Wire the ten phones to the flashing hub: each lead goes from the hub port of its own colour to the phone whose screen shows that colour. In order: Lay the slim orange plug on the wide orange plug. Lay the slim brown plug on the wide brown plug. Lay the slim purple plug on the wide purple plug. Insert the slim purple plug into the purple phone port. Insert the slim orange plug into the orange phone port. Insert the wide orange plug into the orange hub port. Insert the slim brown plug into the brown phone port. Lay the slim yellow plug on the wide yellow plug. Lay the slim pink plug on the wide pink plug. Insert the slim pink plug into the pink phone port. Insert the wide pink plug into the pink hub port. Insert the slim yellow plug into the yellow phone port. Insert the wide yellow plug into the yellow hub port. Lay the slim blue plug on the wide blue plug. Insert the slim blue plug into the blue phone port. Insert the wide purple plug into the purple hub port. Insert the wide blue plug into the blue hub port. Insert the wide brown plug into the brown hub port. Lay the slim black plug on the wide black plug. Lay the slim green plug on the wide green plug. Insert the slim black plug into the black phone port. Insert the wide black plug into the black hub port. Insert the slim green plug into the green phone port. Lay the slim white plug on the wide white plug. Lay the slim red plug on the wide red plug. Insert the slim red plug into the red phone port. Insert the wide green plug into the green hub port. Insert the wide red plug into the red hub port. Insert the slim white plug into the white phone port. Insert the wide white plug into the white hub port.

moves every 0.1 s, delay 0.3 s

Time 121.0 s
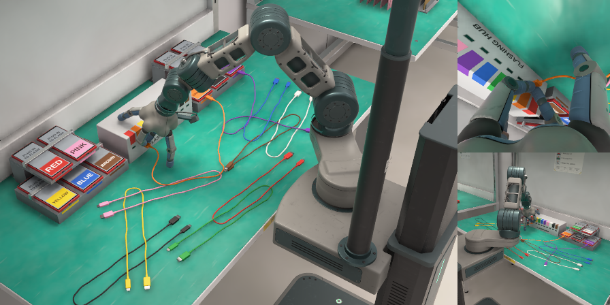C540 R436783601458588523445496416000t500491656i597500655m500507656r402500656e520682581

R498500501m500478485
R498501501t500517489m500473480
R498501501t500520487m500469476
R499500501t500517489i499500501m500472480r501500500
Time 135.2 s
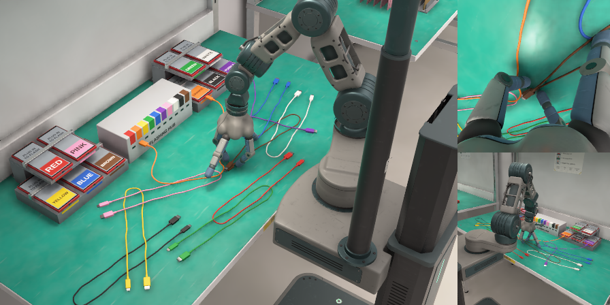C540 R498796595493599488584500446024t500479657i624500638m500522658r376500638e547675591

Rt500505500m500494499
Rt500505500m500493499
Rt500505500m500492499
Rt500505500
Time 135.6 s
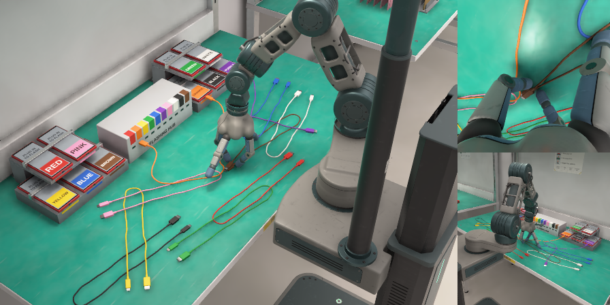C540 R498795595493599488584500446016t500484658i624500638m500519658r376500638e547675591

Rt500505500m500494500
Rt500506499m500493499
Rt500502499m500496498
Rt500511494i498500501m500482490r502500502
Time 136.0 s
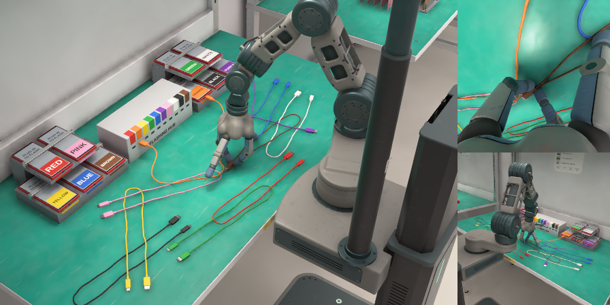C540 R498795595493599488584500446006t500489658i624500638m500514658r376500638e547675591

Rt500519488i495500504m500470480r505500504
Rt500524484i493500506m500463473r507500506
Ri493500505r507500506
Ri493500505r507500505
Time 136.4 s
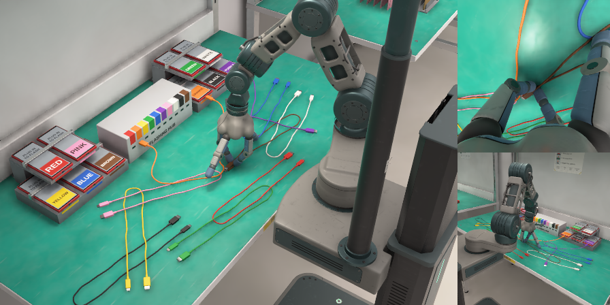C540 R498795595493599488584500446001t500492658i624500639m500513658r376500638e547675591

Ri493500505r507500505
Ri493500505r507500505
Ri493500505r507500505
Ri493500505r507500505
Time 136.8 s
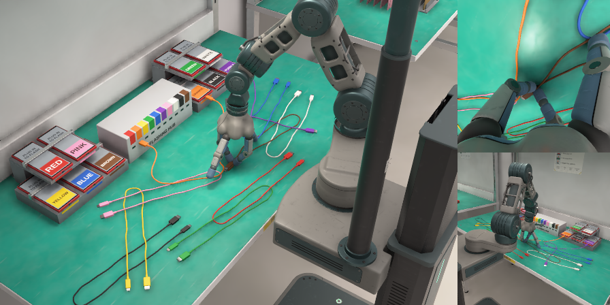C540 R498795595493599489584500446000t500493657i620500641m500512658r384500645e547675591

R497494499499501500500
R494482497499504500500i493500505r502500501
R482476490499514501500i493500504r497500498
R466478480500528501500i494500504r497500498
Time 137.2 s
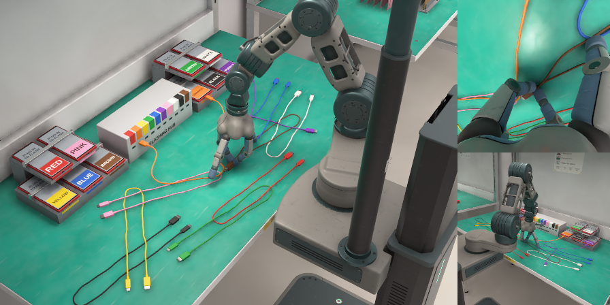C540 R498795595493599489584500446000t500493657i617500643m500512658r393500651e547675591

R451485473499538501500i495500503r501500500
R445491470499543501500
R444495469499546501500i496500503
R443498468500546502500i496500503r504500502
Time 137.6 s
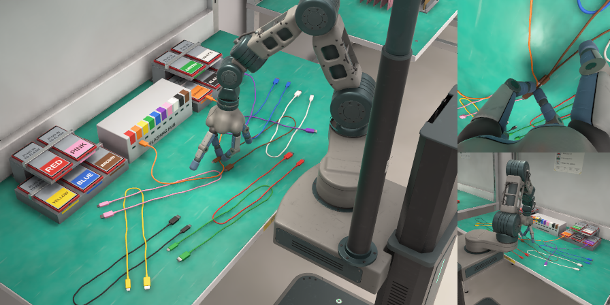C540 R488786589489599491565500424000t500493657i608500649m500512658r393500651e548673587

R442500468500546502500i496500503r505500503
R443502469500546502500i494500503r505500503e456517477
R445504474501542502500
R449505481501536502500
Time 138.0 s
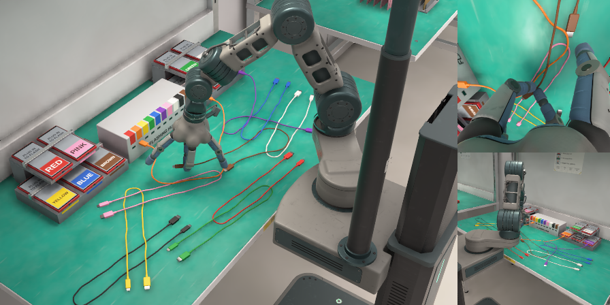C540 R463785576484599499504500400000t500493657i603500653m500512658r397500653e533675581

R456507493500525501500
R467507506500512501500
R479505512
R488503509
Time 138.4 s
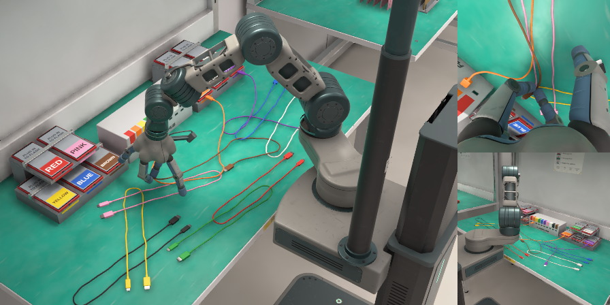C540 R441786566485598509449500414000t500493657i599500655m500512658r401500656e513682571

R493502504
R497501502
hold
hold
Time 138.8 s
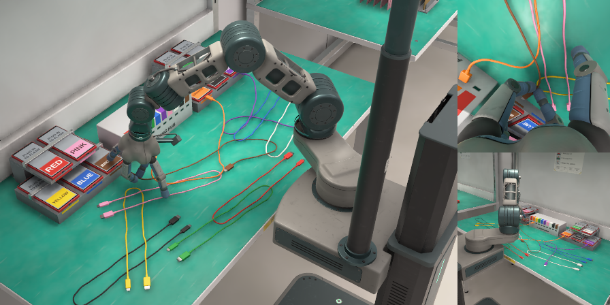C540 R432789570485598510444500417000t500493657i598500655m500512658r401500656e504687570

hold
hold
R491500507499501501500
R483501513
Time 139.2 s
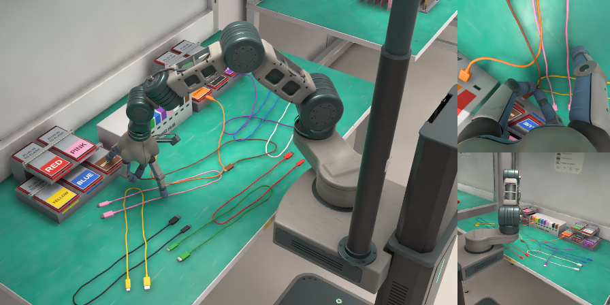C540 R432789570485598510444500417000t500493657i598500655m500512658r401500656e503688570

R484501513498500501500
R490500508
R494499505
R495500503
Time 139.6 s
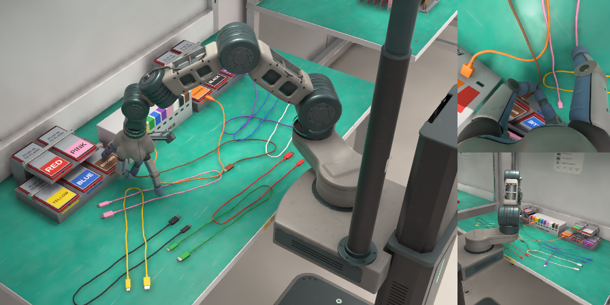C540 R428789573484598509443499418000t500493657i598500655m500512658r401500656e501689571

hold
hold
hold
R496498503
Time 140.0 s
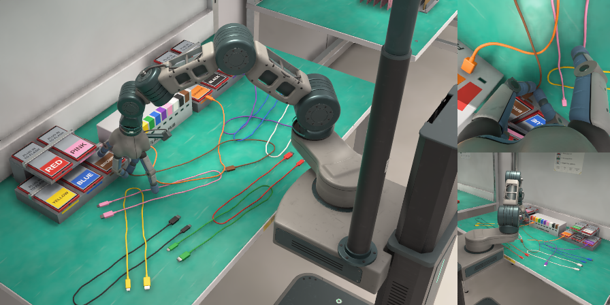C540 R425789575484598508444497417000t500493657i598500655m500512658r401500656e499691573

R495497504
R495497504
hold
R496499504
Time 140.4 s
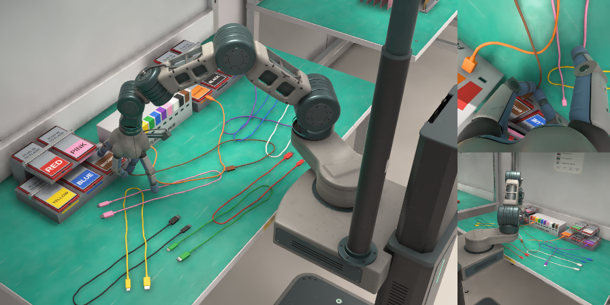C540 R425789575484598508444498417000t500493657i598500655m500512658r401500656e499691573

hold
hold
R494500506
R492500508
R491499507
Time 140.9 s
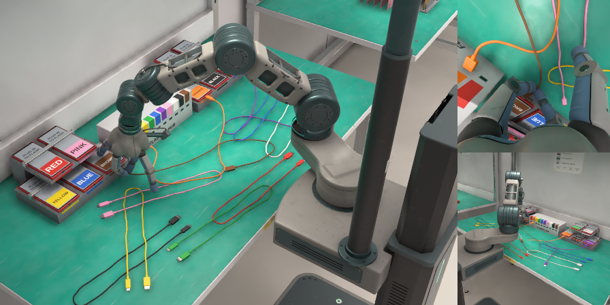C540 R425788575484598508444498417000t500493657i598500655m500512658r401500656e499691573

hold
hold
R494499505
hold
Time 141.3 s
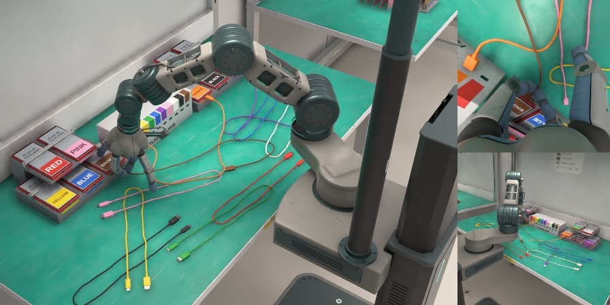C540 R424789576485599508444498417000t500493657i598500655m500512658r404500657e498691573

R493499506
R492498507501501501500
hold
R492499507
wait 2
